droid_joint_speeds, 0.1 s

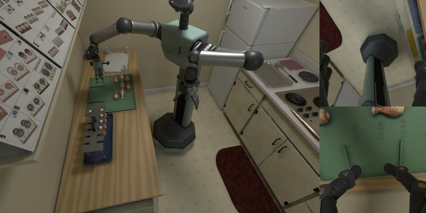R joints 114 -7 128 87 56 26 133, 569 -425 220, 0 0 -100, 54 84 0, 34, tips 0 -27 145, 23 102 129, 0 25 147, -23 101 130. L joints 156 68 -140 138 -84 24 -90, 355 341 331, 0 0 -100, 48 -88 0, 126, tips 0 76 145, 23 -74 147, 0 -74 147, -23 -74 147. Torso joints 870. Base. Camera 993 773 1106, -46 -49 -74, -74 67 1

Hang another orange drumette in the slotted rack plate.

[-0.05, -0.04, -0.11, 0.05, 0.09, -0.07, -0.44, 0.73, 0.000, 0.000, 0.000, 0.000, 0.000, 0.000, 0.000, 0.000, 0.000, 0.000, 0.000, 0.000, 0.00, 0.00, 0.00, 0.00, 0.00, 0.00, 0.00, 0.00, 0.000, 0.000, 0.000, 0.000, 0.000, 0.000, 0.000, 0.000, 0.000, 0.000, 0.000, 0.000, 0.000, 0.000, 0.000, 0.00]
